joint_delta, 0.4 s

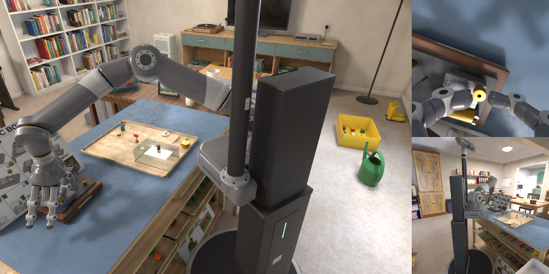R joints -49 59 36 70 -55 73 -78, 308 638 873, 0 0 -100, -82 57 0, 19, tips 0 -22 157, 30 119 162, 0 20 160, -30 124 157. Torso joints 747. Base. Camera -539 561 1566, 72 -45 -54, -53 -85 0

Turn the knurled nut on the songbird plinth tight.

R524515548503444517060501t500501500i500505495m500500500r500500500 B500500500
